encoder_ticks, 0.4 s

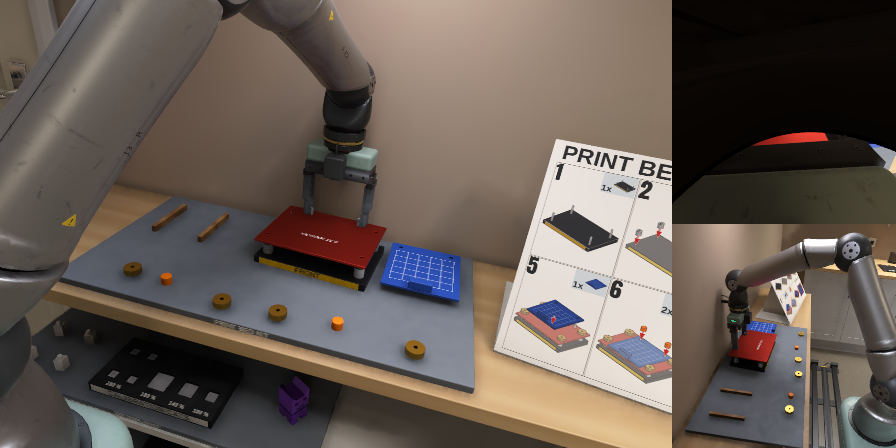R joints 48 31 35 93 -20 64 -4, 531 -209 922, -2 0 -100, -7 -100 0, 93. Torso joints 424. Camera -142 -354 1261, 87 18 -46, 25 -96 9
2598,2405,2450,3104,1821,2771,2008,93,424

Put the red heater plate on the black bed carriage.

2594,2412,2445,3112,1817,2760,2012,83,424
